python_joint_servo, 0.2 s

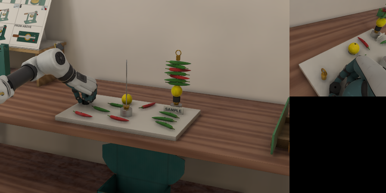R joints 18 -3 80 -26 -58 75, 584 -259 853, 41 24 -88, 50 -87 0, 10, tips 15 29 124, 15 64 125, 6 44 68, -10 40 61, -21 40 55. Torso joints 401. Base. Camera -836 -1057 1380, 88 36 -30, 38 -92 2
arm.servo_j([0.309, -0.047, 1.400, -0.457, -1.012, 1.314])
arm.gripper.move(0.010)
arm.move_thumb(0.015, 0.029, 0.124)
arm.move_index(0.015, 0.064, 0.125)
arm.move_middle(0.006, 0.044, 0.068)
arm.move_ring(-0.010, 0.040, 0.061)
arm.move_little(-0.021, 0.040, 0.055)
torso.move(0.401)
base.move(0.000, 0.000, 0.000)

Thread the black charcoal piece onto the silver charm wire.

arm.servo_j([0.309, -0.044, 1.424, -0.440, -1.030, 1.292])
arm.gripper.move(0.000)
arm.move_thumb(0.015, 0.035, 0.123)
arm.move_index(0.016, 0.059, 0.124)
arm.move_middle(0.006, 0.044, 0.067)
arm.move_ring(-0.011, 0.041, 0.060)
